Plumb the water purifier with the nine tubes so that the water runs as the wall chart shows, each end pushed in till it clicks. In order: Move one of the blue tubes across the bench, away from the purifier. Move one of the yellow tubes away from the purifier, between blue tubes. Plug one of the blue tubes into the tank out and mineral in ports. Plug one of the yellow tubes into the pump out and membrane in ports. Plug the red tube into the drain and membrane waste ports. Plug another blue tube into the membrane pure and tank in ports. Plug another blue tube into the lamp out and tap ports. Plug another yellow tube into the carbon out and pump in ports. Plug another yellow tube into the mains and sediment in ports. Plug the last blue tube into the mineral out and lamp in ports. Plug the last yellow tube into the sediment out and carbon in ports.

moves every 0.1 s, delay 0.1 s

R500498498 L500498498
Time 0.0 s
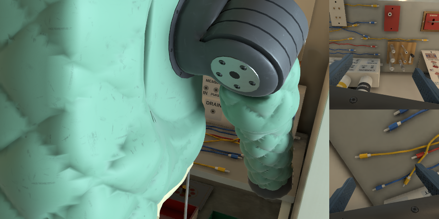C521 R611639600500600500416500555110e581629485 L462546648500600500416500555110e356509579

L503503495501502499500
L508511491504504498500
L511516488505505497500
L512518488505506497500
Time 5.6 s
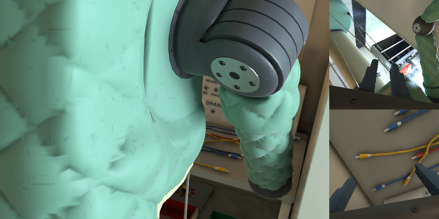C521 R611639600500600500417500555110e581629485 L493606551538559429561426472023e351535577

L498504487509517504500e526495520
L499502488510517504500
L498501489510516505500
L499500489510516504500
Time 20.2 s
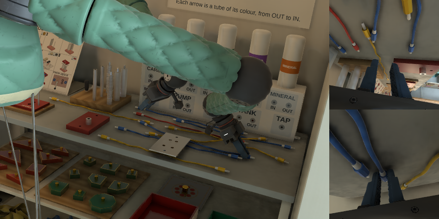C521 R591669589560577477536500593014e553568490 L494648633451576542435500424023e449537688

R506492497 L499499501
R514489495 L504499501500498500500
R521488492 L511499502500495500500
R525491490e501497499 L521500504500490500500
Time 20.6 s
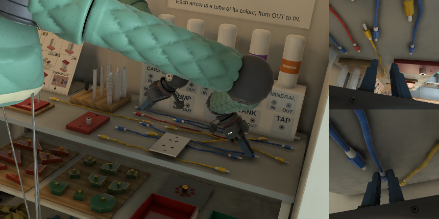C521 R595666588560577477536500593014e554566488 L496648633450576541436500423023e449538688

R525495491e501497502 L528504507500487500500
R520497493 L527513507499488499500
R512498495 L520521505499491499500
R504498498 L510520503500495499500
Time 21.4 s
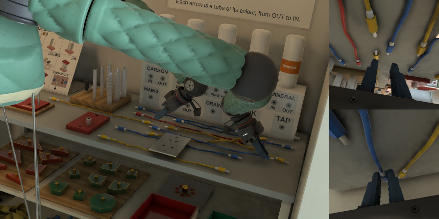C521 R606665584560577477536500593014e555563485 L509658636443577530453500412023e454547682

hold
hold
hold
L496505499500499499500
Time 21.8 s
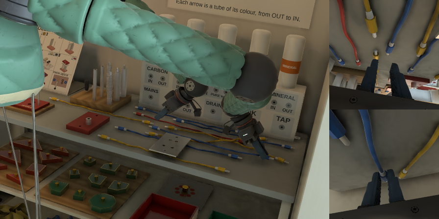C521 R606665584560577477536500593014e555564485 L509658635443576530453500412023e454547682

L494512498500497499500
L494519498
L496523498500498500500
L497519499
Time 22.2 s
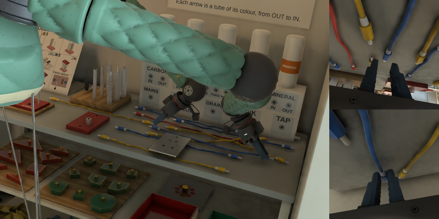C521 R606665584560577477536500593014e555564485 L508665635443577528455500410023e453550682

L499511500
L498505500
hold
hold
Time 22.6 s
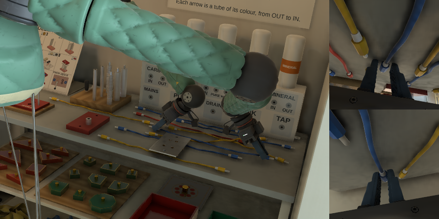C521 R606665584560577477536500593014e555564485 L507669635442577528456500410023e454555680

L499499500500500500477
hold
hold
hold
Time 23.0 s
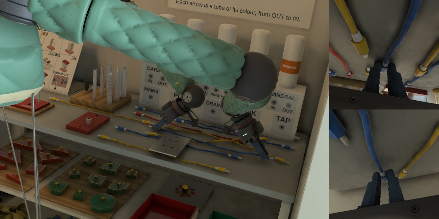C521 R606665584560577477536500593014e555564485 L507669635442577528456500410014e454555680

hold
hold
R500492502 L499493502
R500485504 L500485504
R500475505 L500472504
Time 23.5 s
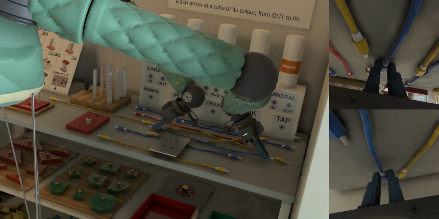C521 R606664584560576477536500593014e555563485 L508669635442577528456500410014e454554680

R499467503e503488503 L499462503
R498461501e504484501 L498453502
R494462498e503486498 L494453497
R481471491500500501500e502490493 L481465487500499499500
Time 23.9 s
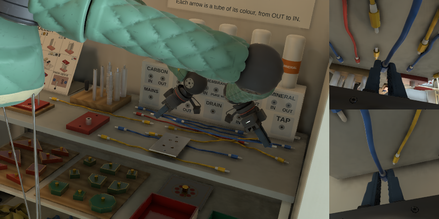C521 R606652585560577477536500593014e556557483 L508654636443577528456500410014e452545685

R468485484501500503500 L466483477499498498500
R461495482501500503500 L457496470499498498500e489503509
R462500482500501502500 L455501469499497498500e492506506
R462503482500501502500 L454504468498497498500e492510505
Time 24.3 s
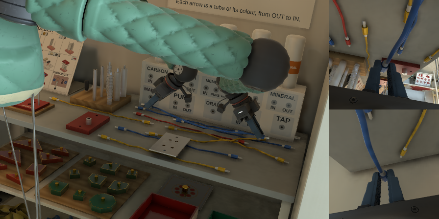C521 R595644580558579478536499593014e557553474 L496645628444579527458501409014e446539690

R462505483501501503500 L455506469498497498500e492512505
R459510482501501503500 L456510469498497498500
R461516481500500503500e497512491 L461516473499498498500
R472525486500500502500e496517499 L473526482
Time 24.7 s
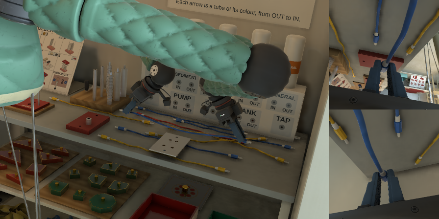C521 R578647572555581479537499593014e555556467 L477648615446581523461500408014e443543693

R484534493e496521506 L485534490499499499500
R493537498e496522512 L495536497
R498534500e497518512 L497534500
R498523501 L499524500
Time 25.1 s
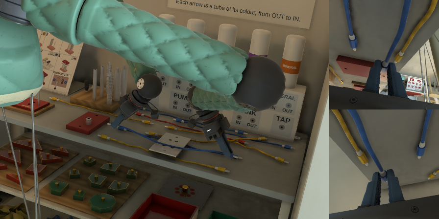C521 R571661569553582478537500593014e554563466 L469661610447582521463500407014e442552691

R498513500 L498514500
R498504500 L499505500
hold
hold
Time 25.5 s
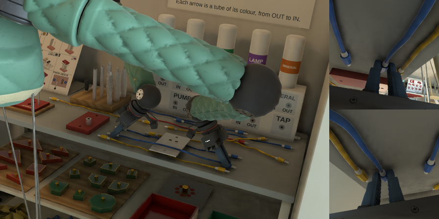C521 R571669569553582479537500593014e553566468 L469669610447582521463500407014e443557690

hold
R499499500500500500510 L499500501500500500510
hold
R499498500
